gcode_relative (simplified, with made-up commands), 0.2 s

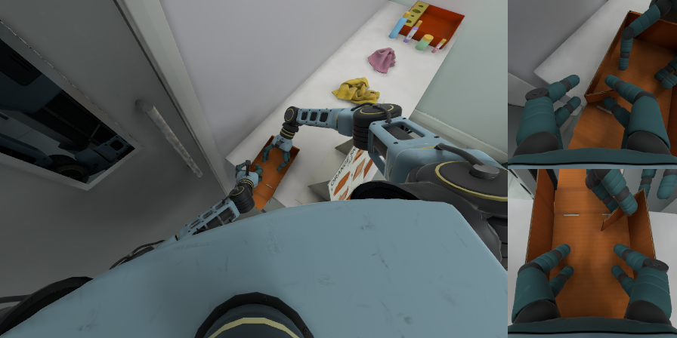R 404 -201 27, -40 49 -77, 77 63 0, 59, tips 19 -38 131, 19 37 131, -19 37 131, -19 -37 131. L 395 -91 46, 70 -32 -64, -42 -91 0, 34, tips 18 25 131, 19 -25 131, -19 -26 131, -19 25 131. Base. Head -17 66. Camera 103 -17 717, 39 -12 -91, -30 -95 0

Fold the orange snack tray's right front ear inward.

T1 G91 G1 X0.1 Y-0.3 Z-0.1
T2 G91 G1 X16.4 Y-6.1 Z-1.7 A0.0 B0.0 C0.0 S34.2
